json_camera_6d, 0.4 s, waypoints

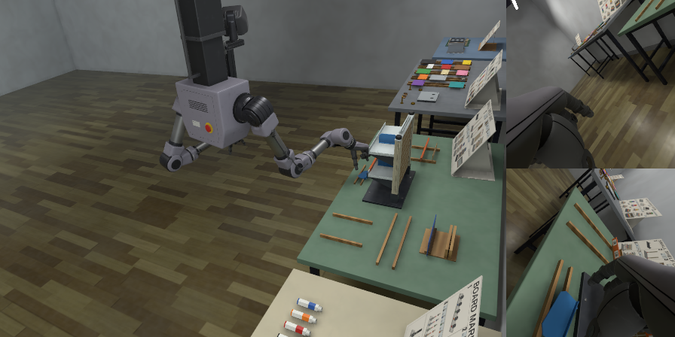R 565 -28 2023, 36 90 24, 74 -44 52, 64, tips 15 -8 124, 25 100 126, 5 44 74, -11 40 67, -27 37 60. L -96 -124 2316, 20 70 69, -72 58 -38, 64, tips 15 7 125, 25 -100 126, 5 -43 74, -11 -40 66, -27 -38 59. Base. Camera 1095, -10 -87 -49
{"right": {"position": [0.565, -0.028, 2.023], "rotation": [-0.571, 0.005, 0.821, 0.738, -0.435, 0.515], "gripper": 0.064, "thumb": [0.015, -0.008, 0.124], "index": [0.025, 0.100, 0.126], "middle": [0.005, 0.044, 0.074], "ring": [-0.011, 0.040, 0.067], "little": [-0.027, 0.037, 0.060]}, "left": {"position": [-0.096, -0.124, 2.316], "rotation": [0.663, 0.424, -0.618, -0.723, 0.577, -0.380], "gripper": 0.064, "thumb": [0.015, 0.007, 0.125], "index": [0.025, -0.100, 0.126], "middle": [0.005, -0.043, 0.074], "ring": [-0.011, -0.040, 0.066], "little": [-0.027, -0.038, 0.059]}, "base": [0.000, 0.000, 0.000]}

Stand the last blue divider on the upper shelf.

{"right": {"position": [0.586, 0.010, 2.048], "rotation": [-0.523, -0.023, 0.852, 0.783, -0.408, 0.470], "gripper": 0.064, "thumb": [0.015, -0.008, 0.125], "index": [0.025, 0.099, 0.126], "middle": [0.005, 0.044, 0.074], "ring": [-0.011, 0.040, 0.067], "little": [-0.027, 0.038, 0.060]}, "left": {"position": [-0.096, -0.124, 2.316], "rotation": [0.662, 0.423, -0.619, -0.723, 0.577, -0.380], "gripper": 0.064, "thumb": [0.015, 0.007, 0.125], "index": [0.026, -0.100, 0.126], "middle": [0.005, -0.044, 0.073], "ring": [-0.011, -0.040, 0.066], "little": [-0.027, -0.038, 0.059]}, "base": [0.000, 0.000, 0.000]}
